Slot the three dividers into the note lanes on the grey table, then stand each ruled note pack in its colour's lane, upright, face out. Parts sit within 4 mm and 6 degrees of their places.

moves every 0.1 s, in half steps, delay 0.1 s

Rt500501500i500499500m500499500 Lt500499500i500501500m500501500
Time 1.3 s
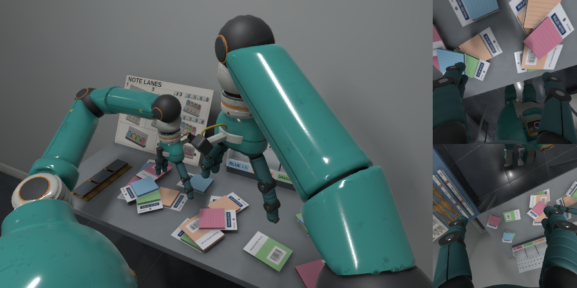C533 R511587341499600500435500576126t500425646i512574647m488574647e534565281 L471643413500600500566500425126t500575645i512426647m488426647e407597450

Rt500509500i500491500m500491500 Lt500491500i500509500m500509500
R500498500t500512500i500488500m500488500 L500498500t500488500i500512500m500512500
Rt500511500i500489500m500489500 Lt500489500i500511500m500511500
R500498500t500508499i500490499m500490499 L500498500t500492500i500511500m500511500
Rt500507500i500489500m500489500 Lt500493500i500511500m500511500
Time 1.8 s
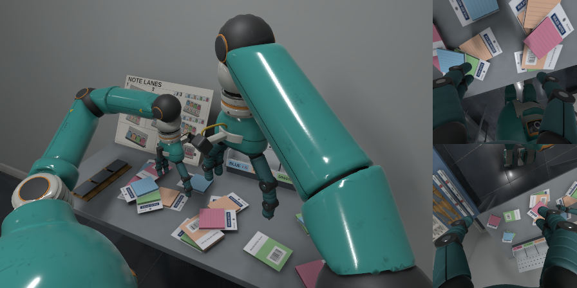C533 R511587341499600500435500576109t500436646i512562647m488562647e534565281 L471643413500600500566500425109t500564646i512438647m488438647e407597450

Rt500506500i500489500m500489500 Lt500494500i500511500m500511500
Rt500506500i500488500m500488500 Lt500494500i500511500m500511500
R500496500t500507500i500489500m500489500 L500496500t500494500i500511500m500511500
R498484499t500508500i500489500m500489500e495484496 L500484500t500493500i500511500m500511500e507506503
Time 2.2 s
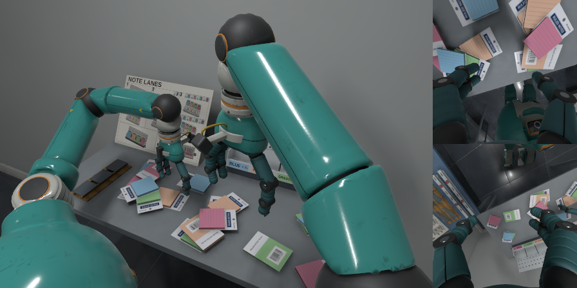C533 R511586341499600500435500576088t500444646i512549647m488549647e534564281 L471642413500600500566500425089t500556646i512450647m488450647e407596450

R496468498501500498500t500508500i500488500m500488500e492466494 L498466499501500498500t500492500i500504500m500504500e511502505
R494454498t500509500i500488500m500488500e492456494 L498452499t500491500i500505500m500505500e510490502
R495444496501500498500t500509500i500488500m500488500e490452498 L498444499503500499500t500491500e510480498
R497446497t500509500i500488500m500488500e491452496 L500448500t500501500i500502500m500502500e507472494
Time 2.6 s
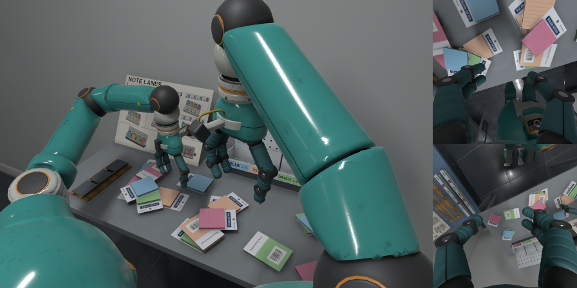C533 R510579341500600500435500576065t500453646i512536647m488536647e532558280 L471635413501600500566499425071t500547646i512459647m488459647e408596451

R499452497t500510500i500488500m500488500e492454494 L500452500t500492499i500510499m500510499e501466492
R500456500500500500500t500512500i500494500m500494500e492456494 L500454500t500478496i500519497m500519497e498464490
R500458500t500512500i500495500m500495500e492458494 L498458499500500500500t500496500i500499500m500499500e496466489
R500458500t500513500e489456495 L498458499t500502500e495466487
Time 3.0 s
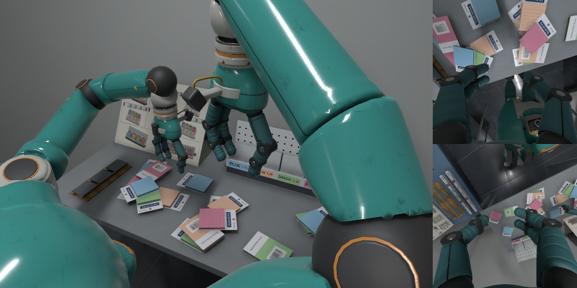C533 R510567340501600501435500576038t500467646i512523647m488523647e530545279 L471622413501600501566500425043t500532644i512472646m488472646e409587448

R502462501t500504499i500495499m500495499e489460495 L500462500i500490501m500490501e496470485
R505472504t500514495i500487496m500487496e493468497 L502474501499500502500e494474484
R508490508498500504500t500505499i500497499m500497499e494478498 L503494503497500503500e495488487
R508506508t500513496i500493497m500493497 L503508503t500501500e501506494
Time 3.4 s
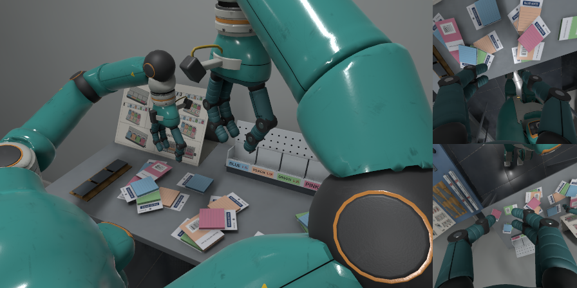C533 R510559340501600501435500576023t500477645i512517646m488517646e528539278 L471615413501600501566500425058t500538645i512463647m488463647e408582446

R507508505t500497502i500506502m500506502
Ri500506502m500506502 L500500500
hold
hold
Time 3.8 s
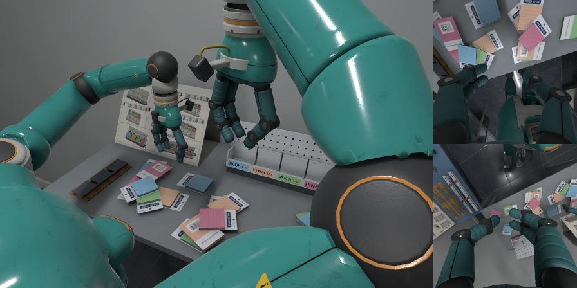C533 R512561341499600500435500576018t500482644i512517646m488517646e528538278 L471617413500600499566499425059t500539645i512462647m488462647e408583445

B501500503
B504498514
B508496529
B513495545
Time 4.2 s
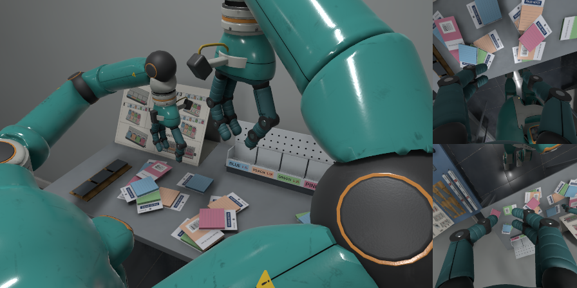C533 R511560343499600500434499575024t500479645i512520647m488520647e529538280 L470616414501600500567499426060t500539645i512462647m488462647e406583445

B516494557
B518493565
B519493568
B519493567
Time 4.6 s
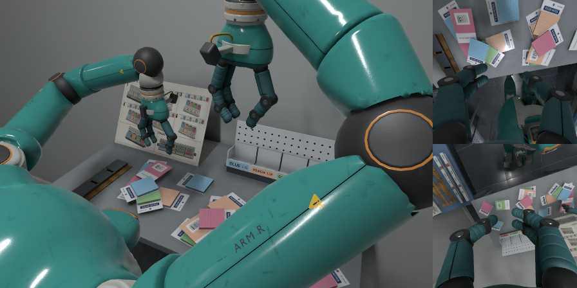C533 R512560360499600500422499563024t500479645i512520647m488520647e540538301 L460616423501600500578499438060t500539645i512462647m488462647e392583444

B518493562
B515494554
B511496540
B507498525
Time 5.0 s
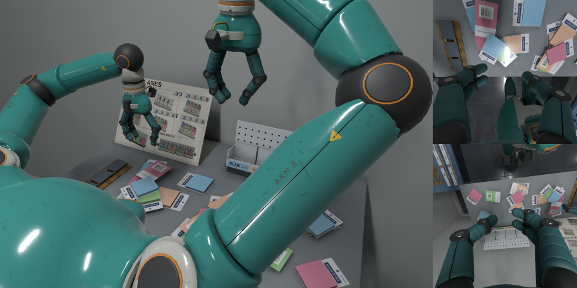C533 R510560380499600500412499547024t500479645i512520647m488520647e548537326 L446616432501600500589499454060t500539645i512462647m488462647e375583439

hold
hold
R499500497500500500500
hold
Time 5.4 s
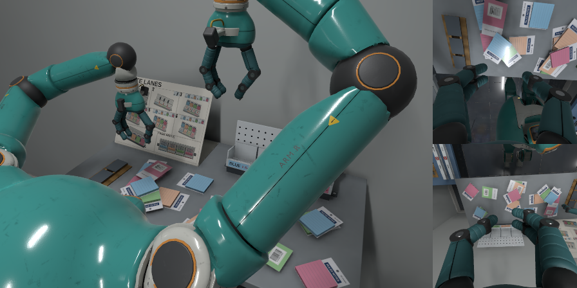C533 R509560384499600500410500543024t500479645i512520647m488520647e549537333 L443616433501600500591499458060t500539645i512462647m488462647e372583437

hold
hold
hold
hold
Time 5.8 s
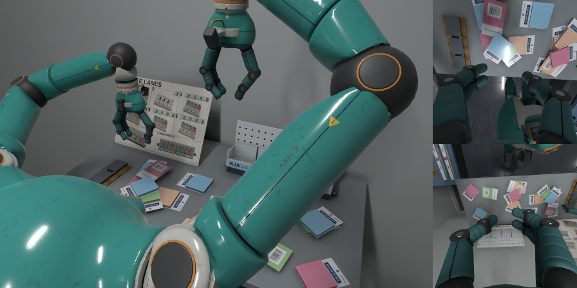C533 R509560384499600499410500543024t500479645i512520647m488520647e549537333 L443616433501600500591499458060t500539645i512462647m488462647e372583437

R500500500 L495504502
L488510508e481492494
L471526518e458484486
L451540529e435484478
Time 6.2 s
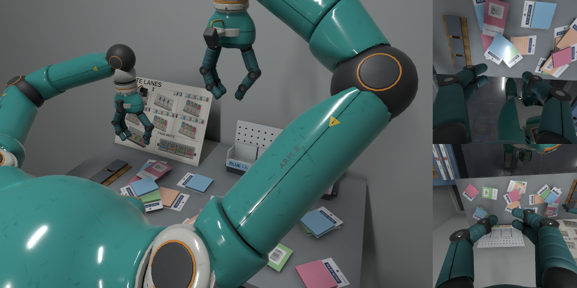C533 R509560384499600500410499543024t500479645i512520647m488520647e549537333 L440619435500600500591500458060t500539645i512462647m488462647e367581436

L429552543500502500500e421500472
L414556552e414514467
L406558555500504500500e416514462
L404560555501504503500
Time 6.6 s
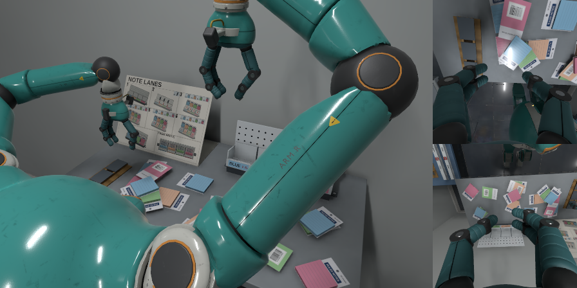C533 R509560384499600500410499543024t500479645i512520647m488520647e549537333 L425630444500600500590499457060t500539645i512462647m488462647e354582431

L408556556
L409564554501502503500
L418570549
L430574541500502500500
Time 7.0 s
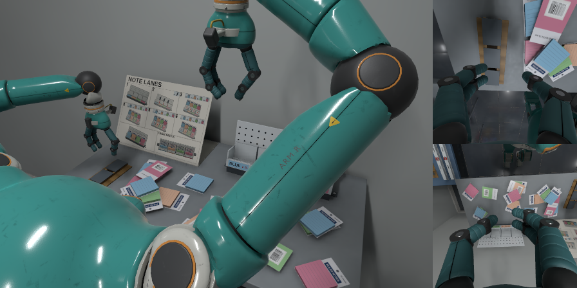C533 R509560384499600500410499543024t500479645i512520647m488520647e549537333 L404643456499600500589501455060t500539645i512462647m488462647e339584422

L456570527
L479560513502502501500
L493538506
L499518502
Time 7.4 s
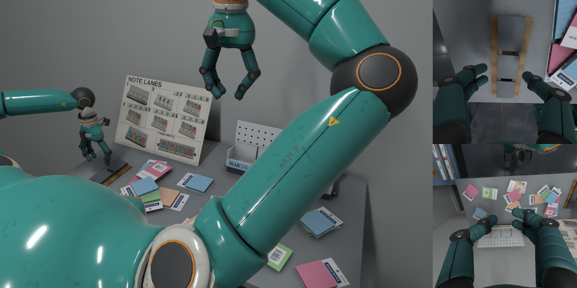C533 R509560384499600499410500543024t500479645i512520647m488520647e549537333 L396658461499600500588501453060t500539645i512462647m488462647e335588419

hold
L501502498
hold
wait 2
L505500498
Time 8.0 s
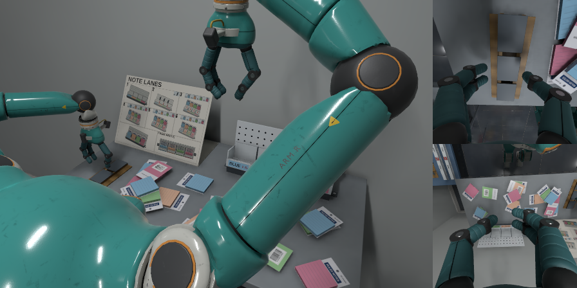C533 R509560384499600499410500543024t500479645i512520647m488520647e549537333 L396659461499600501588501453060t500539645i512462647m488462647e335589419

L509504495501502498500
L507520494
L503536497
L502546501
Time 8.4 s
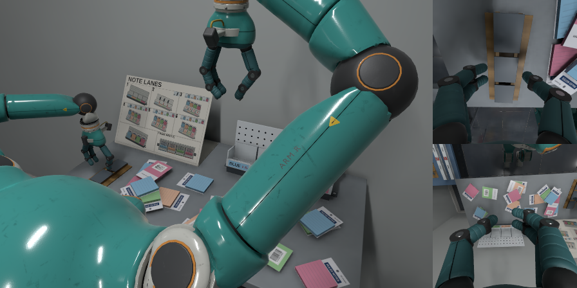C533 R509560384499600499410500543024t500479645i512520647m488520647e549537333 L397662460500600501588501453060t500539645i512462647m488462647e335589420

L500546500
L500538500
L500528500
L500518500
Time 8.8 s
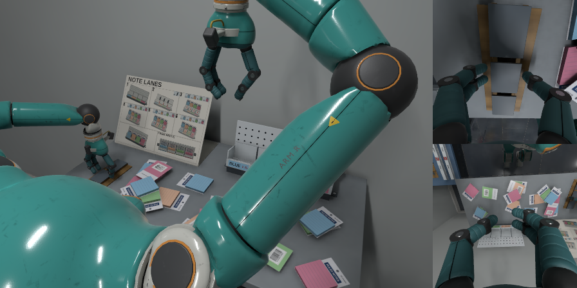C533 R509560384499600499410500543024t500479645i512520647m488520647e549537333 L397672460500600501588501453060t500539645i512462647m488462647e336594421

L500512500
hold
L500506500
Li500499500m500499500
hold
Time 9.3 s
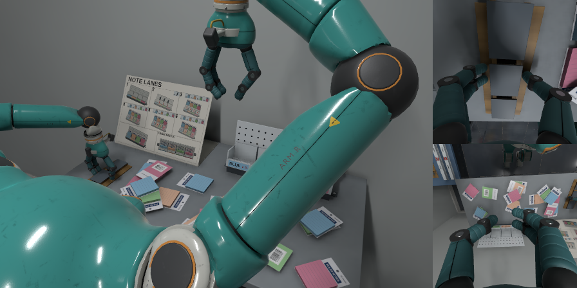C533 R509560384499600500410499543024t500479645i512520647m488520647e549537333 L397673460500600501588501453060t500539645i512462646m488462646e336595421

hold
L500504500t500500501
L499502502
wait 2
L500502500
hold
Lt500496500i500504500m500504500
Lt500495500i500505500m500505500
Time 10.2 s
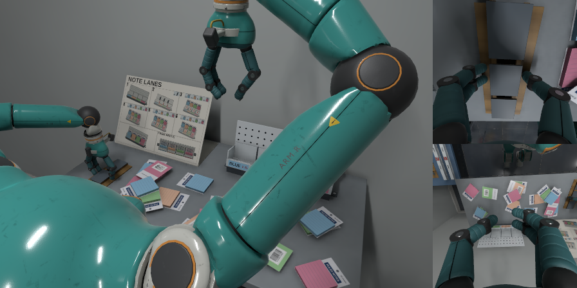C533 R509560384499600499410500543024t500479645i512520647m488520647e549537333 L397672460500600501588500452059t500538646i512462646m488462646e336594421

Li500505500
Lt500495499i500505500m500505500
Lt500495499i500505500m500505500
Lt500499500i500501500m500501500
Lt500496500i500502500m500502500
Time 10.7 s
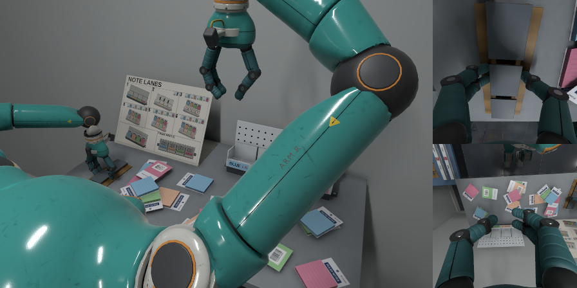C533 R509560384499600499410500543024t500479645i512520647m488520647e549537333 L397672460500600501588500453051t500535645i512467647m488467646e336594421

Lt500494499i500503499m500503499
Li500504499
Lm500504499
Lm500504500
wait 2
R498504504 L498496499
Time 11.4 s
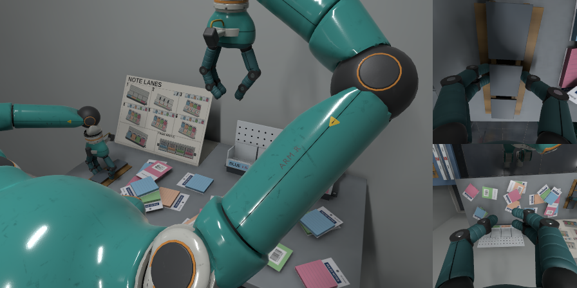C533 R509560384499600499410500543024t500479645i512520647m488520647e549537333 L398672460500600501588500453050t500535645i512467646m488468646e336594421

R495512511501500503500 L500484500501500498500
R487532525504498506500 L509452500500498496500
R481552540509494510500 L522426494500494491500
R477570553516490518500 L558422488501486478500
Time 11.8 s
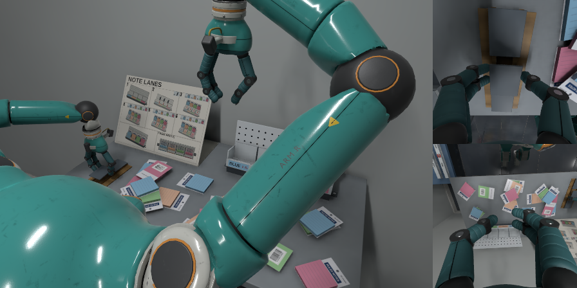C533 R506565388496600502409496542024t500479645i512520647m488520647e550539334 L399665460503600501589498454050t500535645i512467646m488467647e335592420

R474584565524488526500 L592428479499480467500
R472590569528488532500e540552498 L611440474497476462500
R472592571530486532500 L622450474494474458500
R472592571532486531500 L625458473492476457500
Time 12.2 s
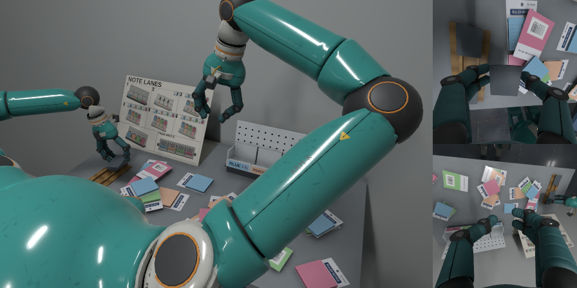C533 R499586404473594519410468529024t500479645i512520647m488520647e559552336 L423649455530595502591472471050t500535645i512467646m488467647e338590422

R472592571533488530500 L625458473491476455500e526512520
R472592571533488530500 L625460473489476456500
R470592570535488530500e525570513 L623460473486478457500
R468592569534490528500 L620462474485480459500
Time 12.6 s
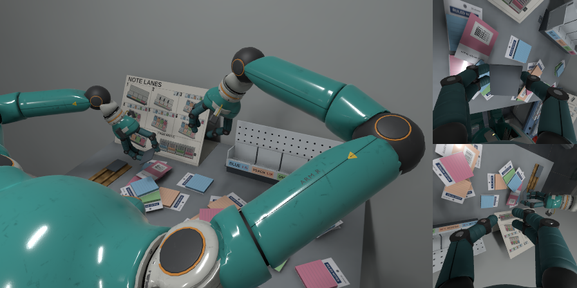C533 R493603418454581535416447513024t500479645i512520647m488520647e564563338 L448641449556583503583445488050t500535645i512467646m488467647e342593426

R469584563531492524500 L612460477488482462500
R470566550521494516500 L591464481491488474500
R471550537512496507500 L567470486494494484500
R482530523 L538482493
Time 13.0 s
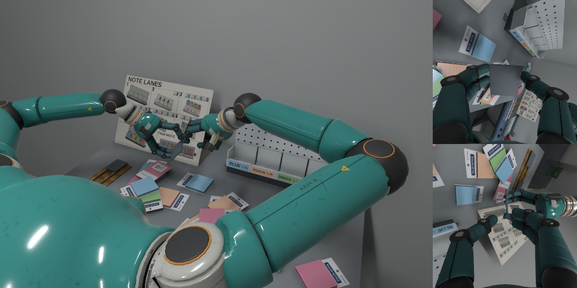C533 R486619430441566546425434497024t500479645i512520647m488520647e566577344 L471632444573568503568427502050t500535645i512467646m488467647e353599432

R492516509502500501500 L517492496499498497500
R497504503
hold
R500500500
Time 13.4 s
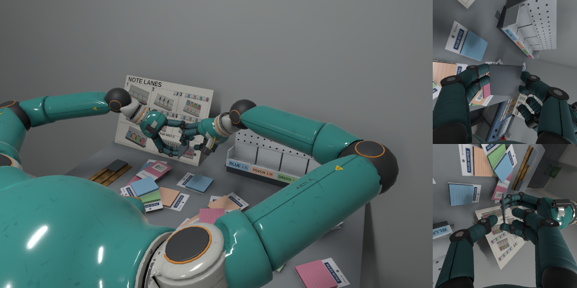C533 R484622432440565547425434496024t500479645i512520647m488520647e565580347 L475630444574567503567426503050t500535645i512467646m488467647e357600434

hold
L500500500
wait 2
R502502501506498502500
R503504503509496504500
R497512507507496503500
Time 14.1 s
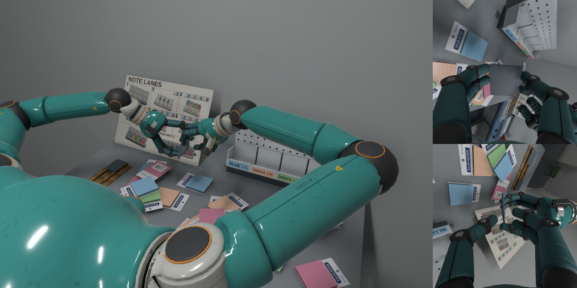C533 R484622432439564547426433494024t500479645i512520647m488520647e566581347 L475630444574567503567426503050t500535645i512467646m488467647e357600434

R486518513e490506518
R479522517
R479518517
R484518513
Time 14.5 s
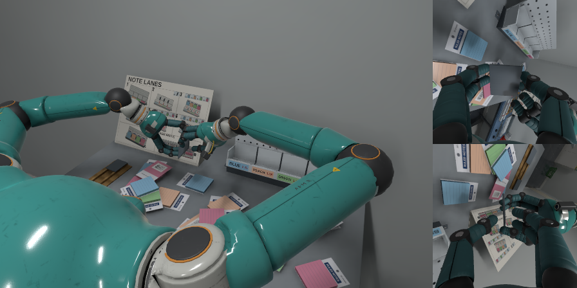C533 R481626435438561548427433490024t500479645i512520647m488520647e565583349 L475630444574567503567426503050t500535645i512467646m488467647e357599434

R490510509502500501500
R496504505
R497504501
hold
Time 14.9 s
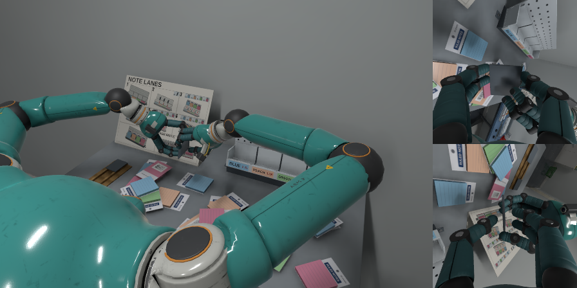C533 R479628437437561549427432490024t500479645i512520647m488520647e563585352 L475630444574567503567426503050t500535645i512467646m488467647e357600434

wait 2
Rt500504500i500495500m500495500
hold
Rt500504500i500495500m500495500
Rt500504500i500495500m500495500
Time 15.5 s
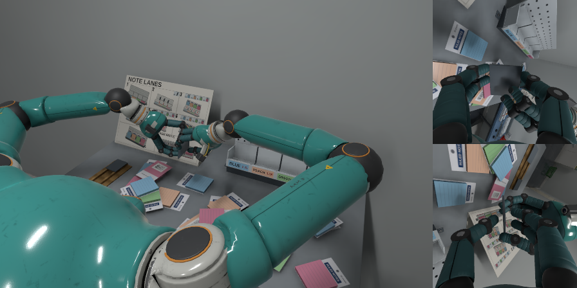C533 R479629437437561549427432490018t500482645i512517647m488517647e563585352 L475630444574567503567426503050t500535645i512467646m488467647e357600434

Rt500504500i500495500m500495500
Rt500504500i500495500m500495500
Rt500504501i500495500m500495500
Rt500504501i500495500m500495500
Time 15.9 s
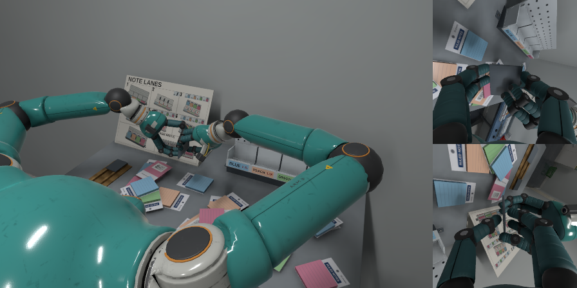C533 R479628437437561549427432490007t500487645i512511647m488511647e563585352 L475630444574567503567426503050t500535645i512467646m488467647e357600434

Rt500505500i500494500m500494500
Rt500506500
Rt500508496i500494497m500495497
Rt500515492i500489494m500489494
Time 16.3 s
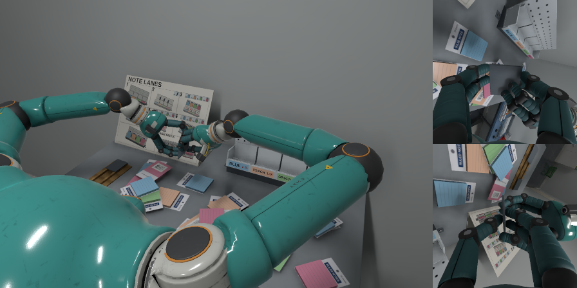C533 R479628437437561549427432490001t500489647i512507648m488507648e563585352 L475630444574567503567426503050t500535645i512467646m488467647e357600434

Rt500521487i500484491m500484491
hold
Rt500520489i500483492m500484492
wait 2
Lt500497500i500502500m500502500
Lt500500501i500501500m500501500
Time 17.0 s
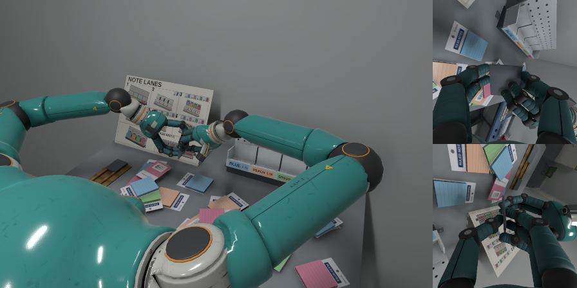C533 R478629437437561549427432490000t500491645i512507646m488506646e563585352 L475630444574567503567426503050t500535645i512467646m488467647e357600434

Lt500502500i500498500m500498500
Lt500503500i500497500m500497500
Lt500503499i500496500m500496500
hold
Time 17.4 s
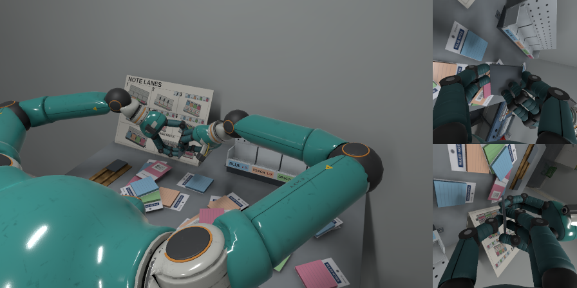C533 R479629437437561549427432490000t500491645i512507646m488506646e563585352 L475630444574567503567426503057t500538645i512464646m488464647e357600434

Lt500501500i500497500m500497500
hold
R502502501 L498498499
R506506501498500499500 L494494499
R526510500493502497500 L475482502501502503500
R555510500488506493500 L447470506504504506500
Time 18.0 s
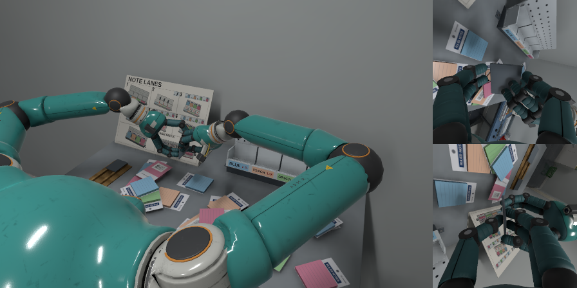C533 R479629437437561548427433491000t500491645i512507646m488506646e563585352 L474630444574567503567426503060t500539646i512462646m488462647e356599433

R582504503479514484500e505472483 L421476516506508516500
R603496508467522470500e493446497 L397498536510512528500
R613492516464528458500e476436516 L388520552513518536500
R616498524466530448500e462440532 L390538557513522540500
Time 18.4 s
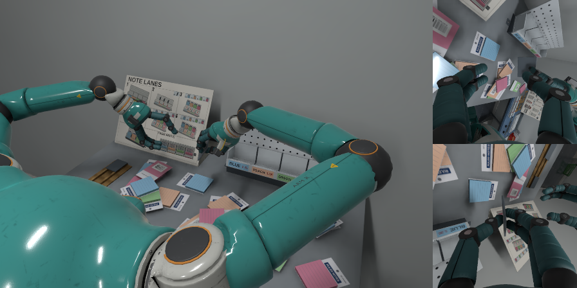C533 R499630438455579541417446513000t500491645i512507646m488506646e562576351 L454627449563577503577437493060t500539646i512462646m488462647e345591427

R616502535474530439500e450444544 L393544561513524545500
R611518541483530434500e444460554 L396554559511524546500
R598532551491526446500e449488557 L398558558510524543500
R582548562495516465500e459518554 L400564559508526543500
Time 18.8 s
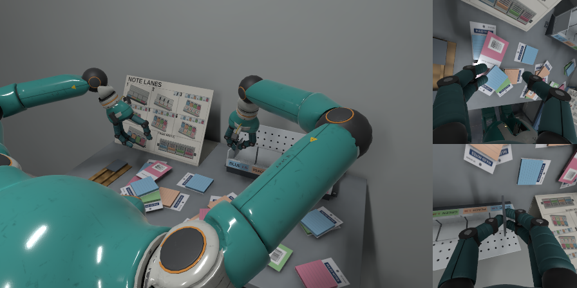C533 R522632444496595532408484536000t500491645i512507646m488506646e554569358 L433636461539592502589462476060t500539646i512462646m488462647e343590426

R557558560499506482500 L410572557505526544500
R529556549501502494500 L420576553504524541500
R511542535 L439574541502518531500
R503526519 L461570525500510520500
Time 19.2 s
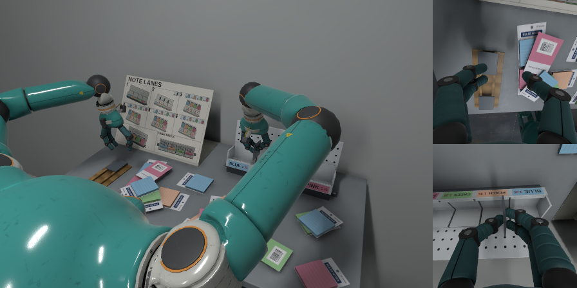C533 R536643456514595529410500543000t500491645i512507646m488506646e547575368 L412652473509600501590492458060t500539646i512462646m488462647e346593428

R500510509 L482552512502506510500
L495530502
L500514500
hold
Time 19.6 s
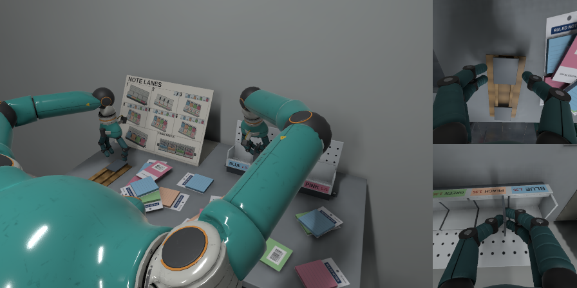C533 R536646459514595530410500543000t500491645i512507646m488506646e545578370 L406664477500600501588501452060t500539646i512462646m488462647e348597429

hold
hold
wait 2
R498508506502498501500 L500512500
R497516512505496504500 L499524502
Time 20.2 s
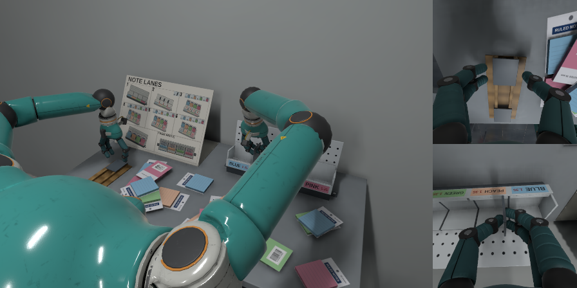C533 R536646459514595530410500543000t500491645i512507646m488506646e546578370 L406664477500600501588501453060t500539646i512462646m488462647e348598429

R496524514504496506500 L499530502497500501500
R496522514504498506500 L501528503
R497516512503498503500 L502524501
R499508506503498503500 L500518500
